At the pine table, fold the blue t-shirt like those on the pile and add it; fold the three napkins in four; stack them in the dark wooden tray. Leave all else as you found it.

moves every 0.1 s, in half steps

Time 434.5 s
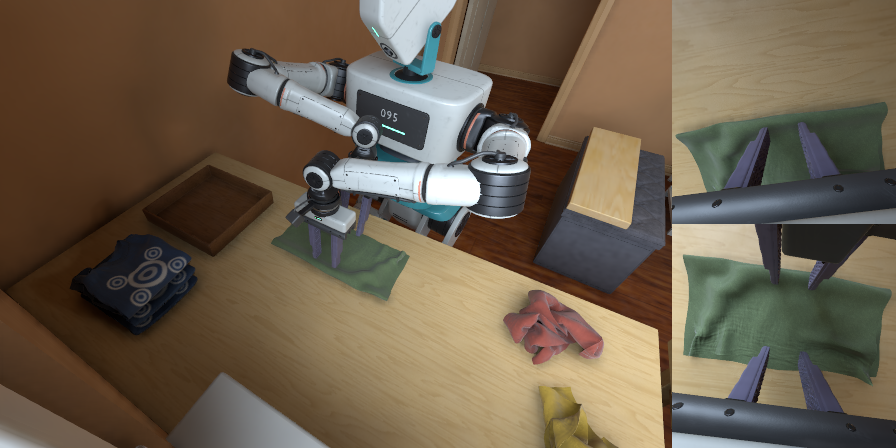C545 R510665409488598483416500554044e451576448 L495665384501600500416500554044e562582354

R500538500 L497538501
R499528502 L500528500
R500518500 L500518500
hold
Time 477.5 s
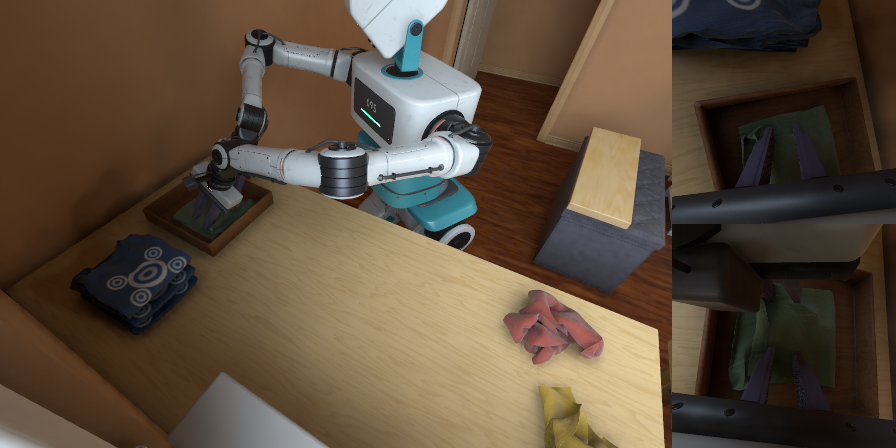C545 R420666439459590482422476558027e444588524 L409665418450586508429454553029e504589373

R512502490 L511498492
R511502492 L510498494
R509502496 L507500495
R506502497 L505500496
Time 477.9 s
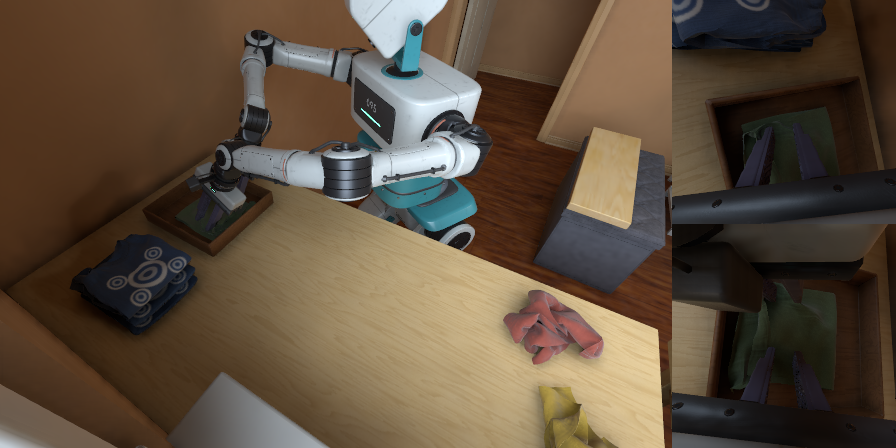C545 R422666438459590482422476558027e444588523 L411665417450586508429454553029e505588371

R505502496 L504500497
hold
hold
L500500500
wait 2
R500502500 L497500501
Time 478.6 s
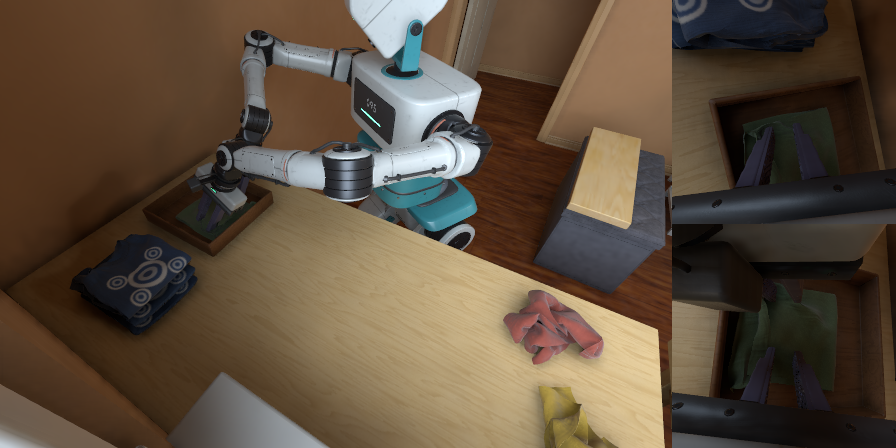C545 R423666437459590482422476558027e444588522 L411665416450586508429454553029e506588370

R496502503 L496500503
R491502504 L493502505
R487502507 L489500508
R486502509e502494505 L486500509
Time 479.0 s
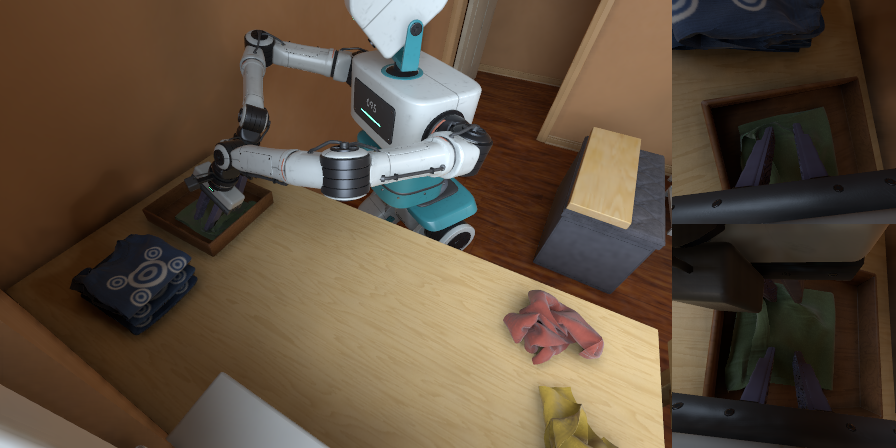C545 R421666438460590482422476558028e444588523 L409664418450586508429454553029e504589372

R486500509 L487500507
R489500508 L490502506
R491502504 L493502505
R494502503 L494500503
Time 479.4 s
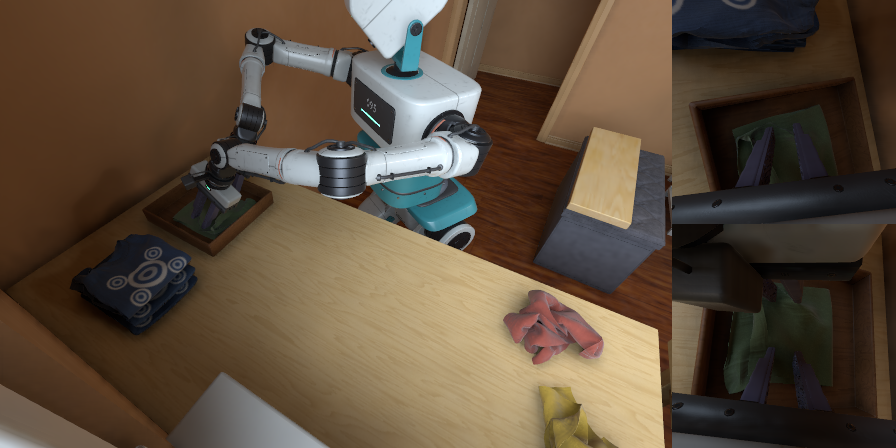C545 R419666440460590482422476558028e444587525 L407665419450586508429454553029e503590374

R496500503 L495500502
R497500501
hold
hold
hold
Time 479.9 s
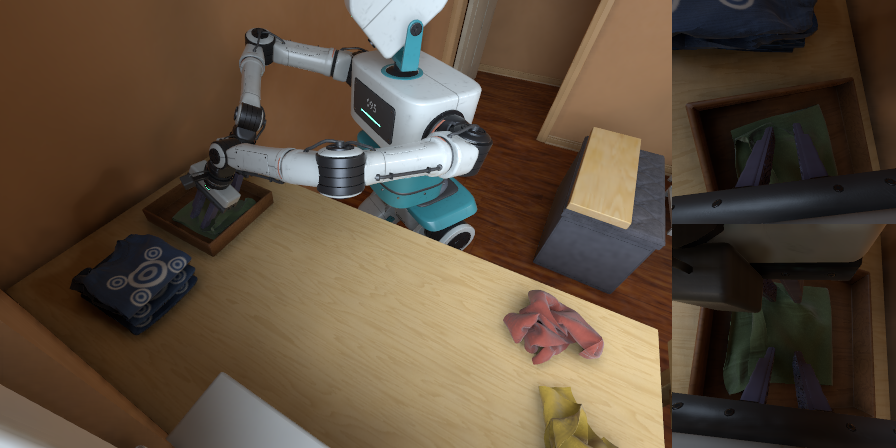C545 R418666440460590482422476558028e444587525 L407665419450586508429454553029e503590375

R500498500500498500500
R501494498499498497495 L500498500
R501490498498496492500 L500496500
R503486499496496486490 L500494500
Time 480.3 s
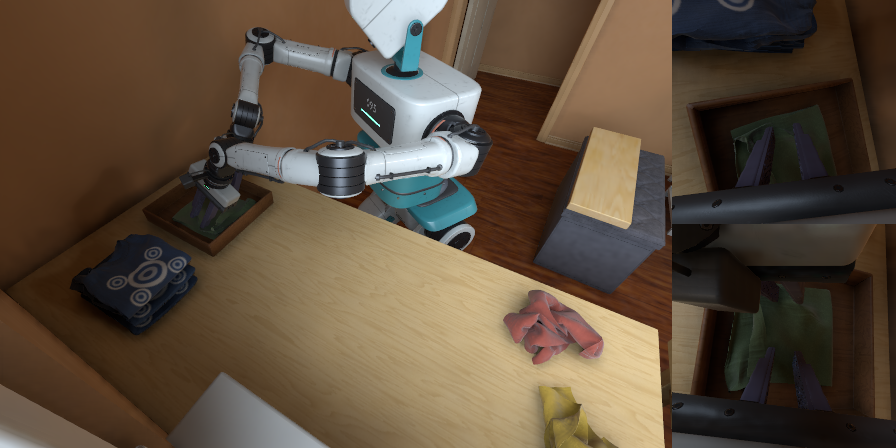C545 R419664440463591481420479556028e444587526 L407664419450586508429454553029e503590375

R505488496494494481500 L500496500
R508492493494492477497 L500498500
R511498492495494479500
R512500490495494484500 L500498500
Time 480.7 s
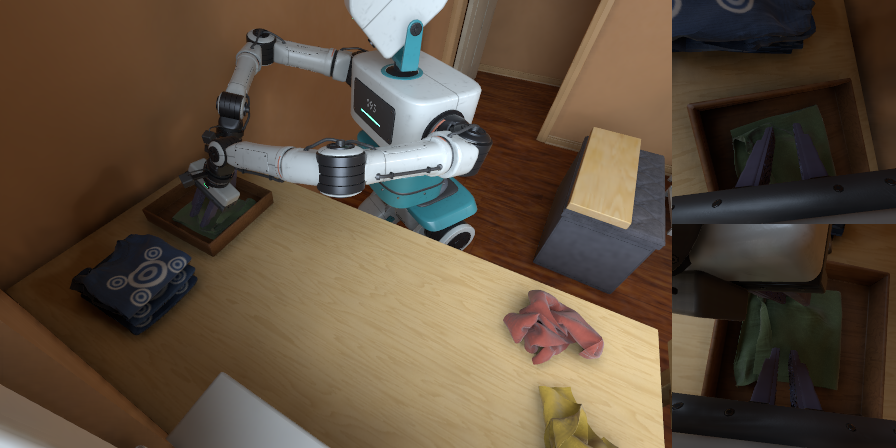C545 R421663438479595475415495552014e444589529 L407663419450586508429454553029e503589375

R510502494497496489500
R506502497498498492500
hold
hold
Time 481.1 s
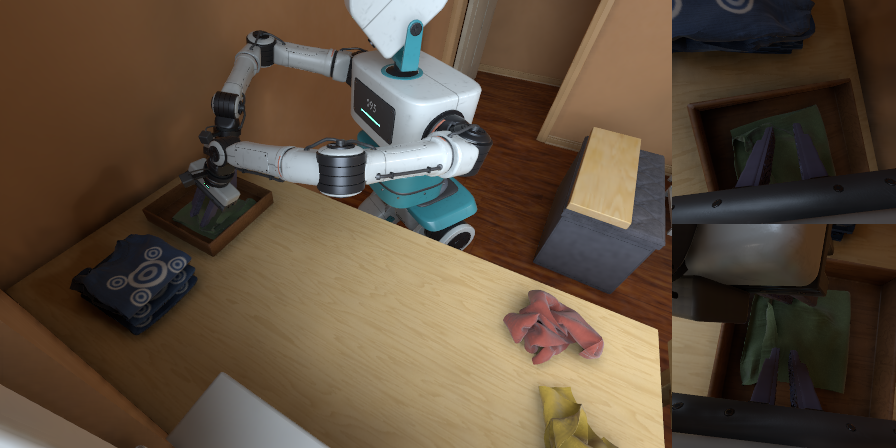C545 R422663437484595473414500551014e444590529 L407663419450586508429454553029e503589375

R500500500
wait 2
R501502498
R501506498
R502510496
R502512496
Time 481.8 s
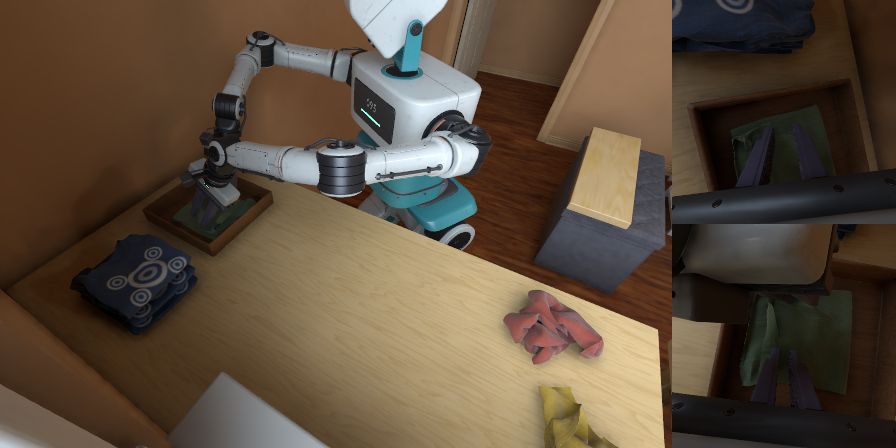C545 R422664437484595473414500551014e444590529 L407663419450586508429454553029e503589375

R501512498
R501512498
R501512498
R500510500
